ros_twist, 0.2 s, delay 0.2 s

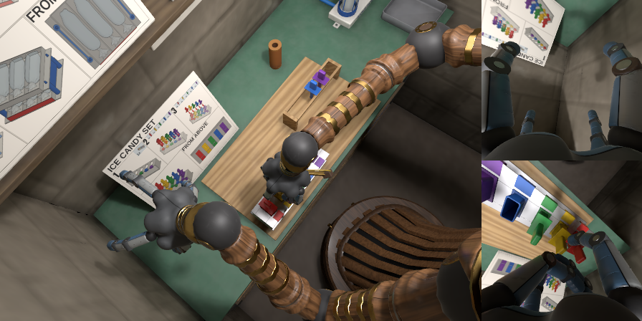R 462 277 176, 5 20 -98, -7 98 20, 0, tips 0 35 114, 29 0 179, -1 -7 139, -29 0 179. L 566 576 422, 59 40 -71, -80 12 -59, 195, tips 0 110 179, 110 0 179, 0 -110 179, -110 0 179. Base. Camera 271 431 1211, 31 -11 -94, -63 -77 -11

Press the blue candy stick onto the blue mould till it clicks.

right_twist: {linear: {x: 0.085, y: -0.158, z: 0.099}, angular: {x: 0.15, y: 0.07, z: 0.07}}
right_gripper: {position: 0.000}
right_thumb: {thumb_x: 0.000, thumb_y: 0.000, thumb_z: 0.000}
right_index: {index_x: 0.000, index_y: 0.000, index_z: 0.000}
right_middle: {middle_x: 0.000, middle_y: 0.000, middle_z: 0.000}
right_ring: {ring_x: 0.000, ring_y: 0.000, ring_z: 0.000}
left_twist: {linear: {x: 0.000, y: 0.000, z: 0.000}, angular: {x: 0.00, y: 0.00, z: 0.00}}
left_gripper: {position: 0.195}
left_thumb: {thumb_x: 0.000, thumb_y: 0.000, thumb_z: 0.000}
left_index: {index_x: 0.000, index_y: 0.000, index_z: 0.000}
left_middle: {middle_x: 0.000, middle_y: 0.000, middle_z: 0.000}
left_ring: {ring_x: 0.000, ring_y: 0.000, ring_z: 0.000}
cmd_vel: {linear: {x: 0.000, y: 0.000}, angular: {z: 0.00}}
